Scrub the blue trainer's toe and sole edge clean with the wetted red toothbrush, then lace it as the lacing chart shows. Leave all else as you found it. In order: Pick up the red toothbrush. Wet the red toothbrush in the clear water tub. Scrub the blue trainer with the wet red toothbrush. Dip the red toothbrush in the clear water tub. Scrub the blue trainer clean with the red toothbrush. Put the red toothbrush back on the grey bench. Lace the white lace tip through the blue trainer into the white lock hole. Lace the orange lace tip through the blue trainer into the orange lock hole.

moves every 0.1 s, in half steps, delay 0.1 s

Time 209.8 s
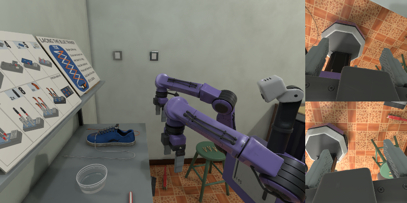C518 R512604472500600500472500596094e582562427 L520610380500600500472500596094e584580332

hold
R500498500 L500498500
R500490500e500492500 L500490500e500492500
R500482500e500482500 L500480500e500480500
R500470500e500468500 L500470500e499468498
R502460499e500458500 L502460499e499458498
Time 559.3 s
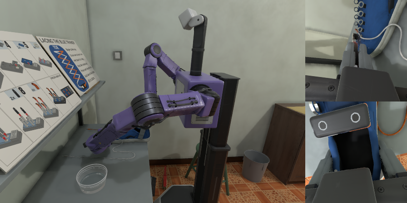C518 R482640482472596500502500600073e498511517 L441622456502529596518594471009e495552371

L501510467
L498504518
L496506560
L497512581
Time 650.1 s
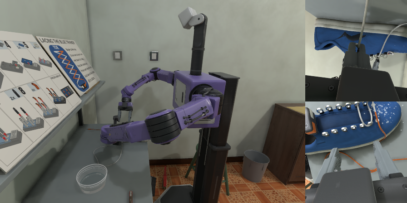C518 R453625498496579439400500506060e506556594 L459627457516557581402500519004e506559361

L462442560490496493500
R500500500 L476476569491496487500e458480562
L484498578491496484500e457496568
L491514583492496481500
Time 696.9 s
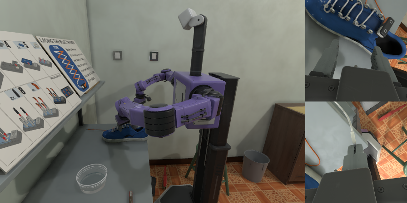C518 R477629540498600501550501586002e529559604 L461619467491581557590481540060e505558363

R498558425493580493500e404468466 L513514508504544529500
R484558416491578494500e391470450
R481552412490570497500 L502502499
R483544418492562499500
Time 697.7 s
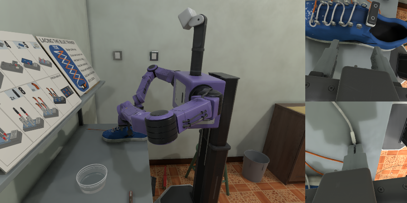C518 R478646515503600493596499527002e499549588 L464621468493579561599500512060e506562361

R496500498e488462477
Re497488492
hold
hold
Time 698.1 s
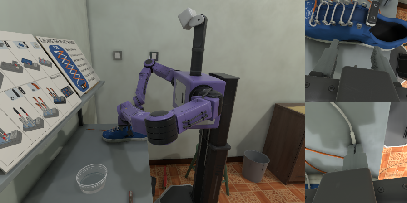C518 R478647513502600493598500522002e494539580 L464621468493579561599500512060e506562361

hold
R499498498500500500512
hold
hold
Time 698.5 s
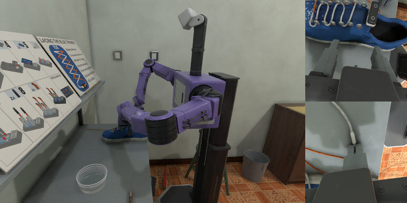C518 R477647513502600493598500522011e494539580 L464621468493579561599500512060e506562361

hold
R500494503498500501526
R499472506497500500500
R498456514489500498500
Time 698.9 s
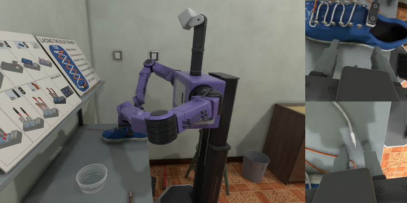C518 R477646513502600493598500522040e494539580 L464621468493579561599500512060e506562361

R497456524470500492500
R496468532449500487500e626576614
R492478537435500485500
R492484540428500485500
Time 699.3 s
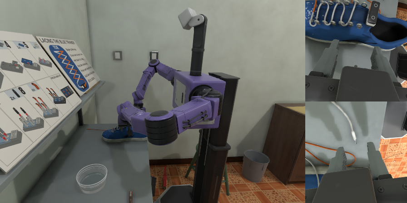C518 R477639516505598479598500522040e506542592 L464621468493579561599500512060e506562361

R490482541428500485500
R492480540427500484500
R491478543427500484500
R492478540433500486500
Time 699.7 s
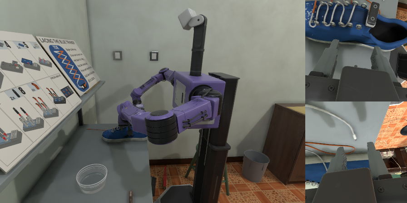C518 R475636523513580441598500522040e528559604 L464621468493579561599500512060e506562361

R491484529454500491500
hold
R498498504
hold
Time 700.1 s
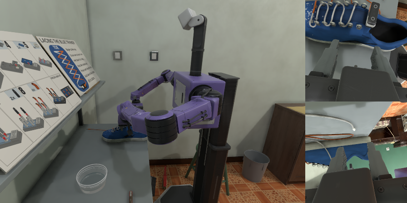C518 R474633528518558420598500522040e531562605 L464621468493579561599500512060e506562361

hold
hold
hold
hold
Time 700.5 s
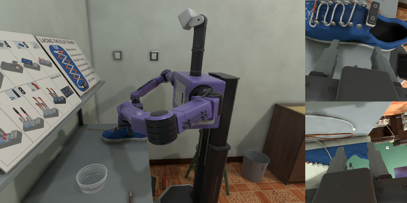C518 R474633528518557420598500522040e530561604 L464621468493579561599500512060e506562361

hold
hold
hold
hold
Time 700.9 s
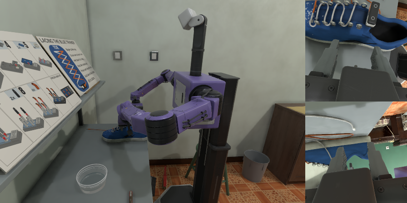C518 R474633528518557420598500522040e530561604 L464621468493579561599500512060e506562361

R503518480492500499474
R506534461483500497500
R508546453479498495500
R507544455480500497500
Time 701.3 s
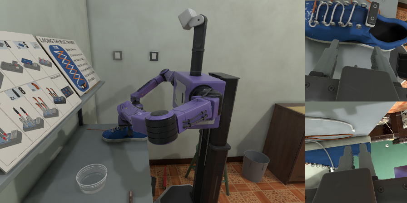C518 R475636526519554418598500522014e526559603 L464621468493579561599500512060e506562361

R505536469486500498500
R505526479
R503518490
R503514493
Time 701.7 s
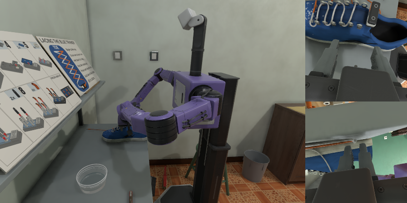C518 R475642520520546413597500523014e515558599 L464621468493579561599500512060e506562361

R499510496
hold
R500502500
hold
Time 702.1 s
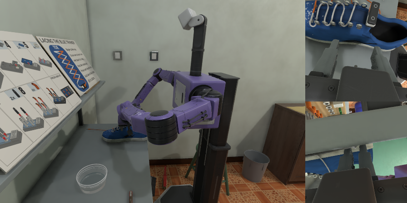C518 R476644519520546413597500523014e514559599 L464621468493579561599500512060e506562361

R501500502500500500486
hold
hold
hold
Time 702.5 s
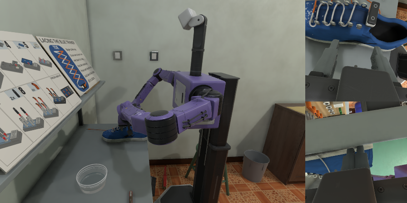C518 R476644519520546413597500522004e514559599 L464621468493579561599500512060e506562361

R499502498506500501500
R500502497514500502500
R500502497518500504500
hold
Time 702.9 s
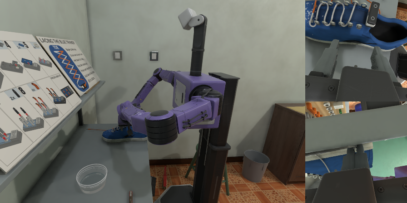C518 R476644519520548415597500523004e514558599 L464621468493579561599500512060e506562361

hold
hold
hold
R499478498503500500500
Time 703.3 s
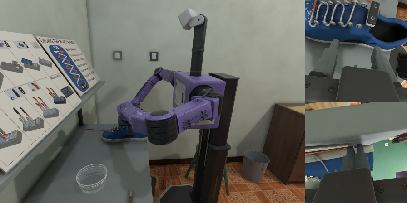C518 R476644519519553417597500523004e515557599 L464621468493579561599500512060e506562361

R495452494
R482424481504494502500e517482507
R470412465506488501500
R453404452507482503500
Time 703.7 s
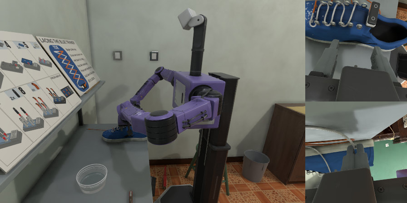C518 R475638518519554418597500523004e518555600 L464621468493579561599500512060e506562361

R445402444508480501500
R444406439508482501500
R450414437509484499500
R461432435510488497500e442450446
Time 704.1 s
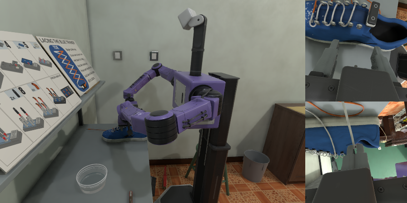C518 R466622509527558423594500533004e509546595 L464621468493579561599500512060e506562361

R469452433514492495500e444456442
R481478430517498493500e447462440
R488494428520502490500e448464434
R495504425522504489500e449468429
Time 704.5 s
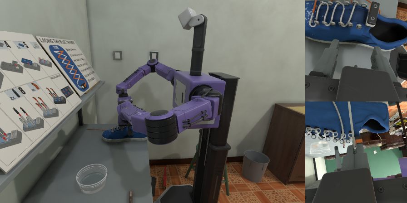C518 R460612498533563430592494539004e499538585 L464621468493579561599500512060e506562361

R498506428522506489500
R500506448
R501504474508502497500
hold
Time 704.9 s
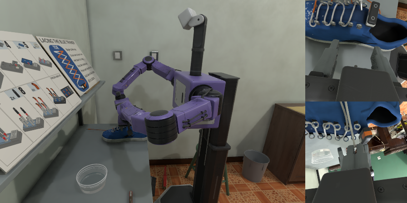C518 R460613486536569437592484535004e491533573 L464621468493579561599500512060e506562361

hold
hold
hold
hold
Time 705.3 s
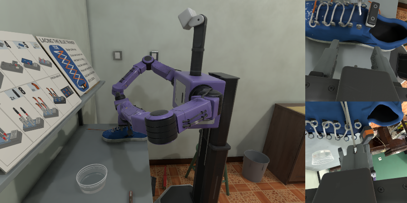C518 R460613485536570438592484535004e490533572 L464621468493579561599500512060e506562361

R500508497 L500500500500500500460
R502516496 L500500500500500500460
R503524493500502500500 L500500500500500500464
R503524493
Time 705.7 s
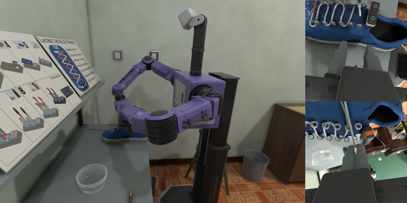C518 R460615485536570438592484535004e490533571 L464621468493579561599500512020e506562361

R503520493
R504514495 L501500502497500500500
R503510493497500500500 L502504506486492498500
R504506492494500499500 L504506512475482496500e468470535
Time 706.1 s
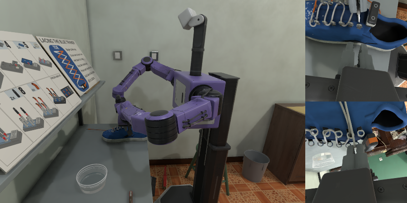C518 R460618484535570438593483534004e489534571 L464621468493579561599500512012e506562361

R505506489489500495500 L506510515467476494500
R506506488484500494500 L507508517464474494500
R506506488480500492500 L507508517465476493500
R505506489480500492500 L504508516471480494500
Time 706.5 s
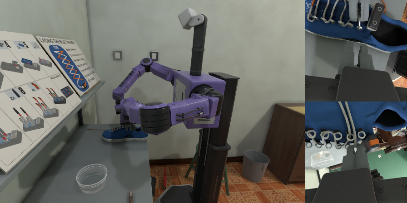C518 R461619482537566434592484535004e488537571 L465623470490588546597499523012e500556368

R505504489 L502508516482486496500
R503502490493500497500 L498508514489492498500
R504500492497500500500 L498506514
R504500492 L497506512
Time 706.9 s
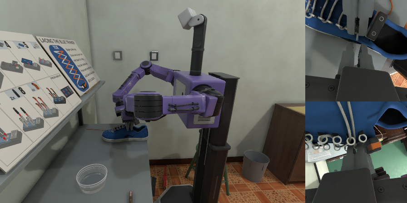C518 R462620480539559429592484537004e487542572 L465624473488594533595500532012e495550377

hold
hold
hold
L500500500500500500488
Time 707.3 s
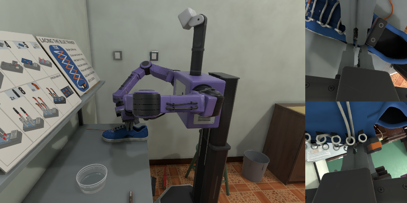C518 R462620480539558428592484537004e487542572 L465625475488594532594500533012e494550380

hold
hold
hold
R497500500500500500510
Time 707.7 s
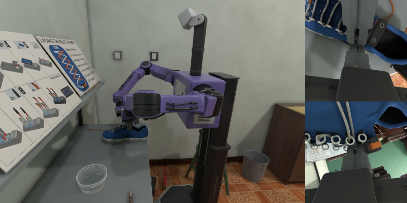C518 R462620479539558428592484537004e487542572 L464625475488594532594501533002e494550380

R494498499500500500508
L503502493
L507502485
R499500498 L511504475
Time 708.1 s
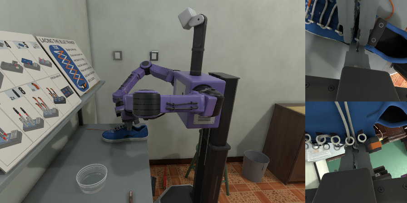C518 R462620479539558428592484536012e487542572 L464625475488594532594501533002e494550380

L514504468e517508466
L515506460
L516508454
L519508447
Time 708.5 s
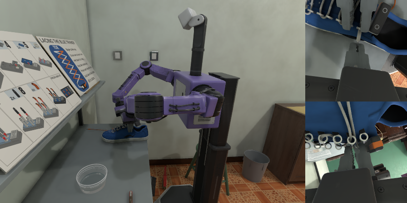C518 R461620479539558428592484537012e487542572 L466626470488594532594501533002e497551375

L519506444
L517488441497500500500
L509464444493502500500e534484461
L492426454482508506500
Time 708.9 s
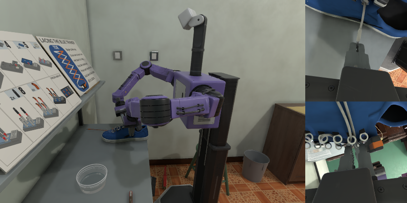C518 R461620479539558428592484537012e487542572 L469627460488594532594501533002e502551367

R498496501 L477396465473514510500
R496478505 L467376475468516513500e505414524
R493456510 L467366482468512513500e505412531
R491442514 L473360487472506513500e511414532
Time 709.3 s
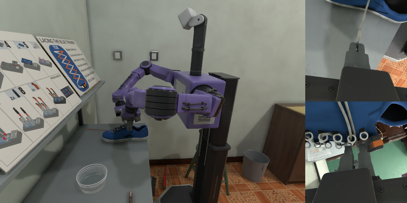C518 R461619479539558429592484537012e487542572 L467612453485597521596509526002e505541365

R486438515500504503500 L483356493476502515500e516414533
R484446516499512506500 L489356498479498515500e522414534
R480454517500520510540e537482538 L492354503482498516500e527416537
R478464521499528513540 L492354503482496516500e531420539
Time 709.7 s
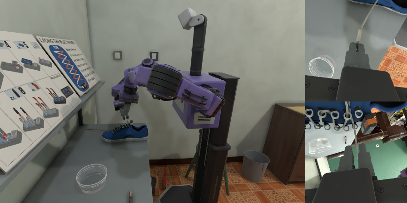C518 R459609482536559428593485534012e490537575 L463588451477597507595520522002e508527370

R475472523500534517540 L494354502483496514500e534424540
R473476524500540520540 L496356501483496514500e533428543
R473478524500540520520 L496360501483496514500e535434542
R482484516500528514500 L496378498487496512500
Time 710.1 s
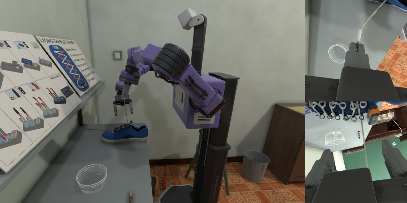C518 R455604486517561423598494516092e499535583 L462564452469595497593531521002e513514377

R491492509 L497398495490496510500
L496422491
L496440488
L497464490
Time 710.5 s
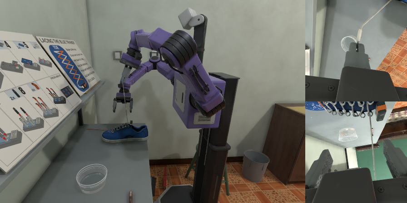C518 R453602488503562421600500504094e503533586 L461545451463593490590538521002e519506382

hold
hold
hold
L500500500
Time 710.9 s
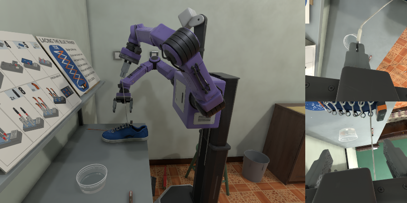C518 R453602488503562421600500504094e503533586 L461540450463592490590538521002e520504383

hold
hold
hold
hold
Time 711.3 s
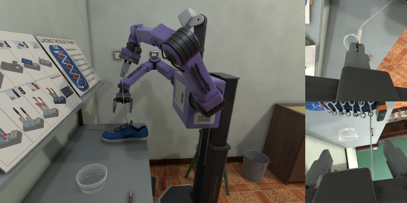C518 R452602488503562421600500504094e503533586 L461540450463592490590538521002e520504383

hold
hold
hold
R470510502503496500500 L497554495505496489500e479522488
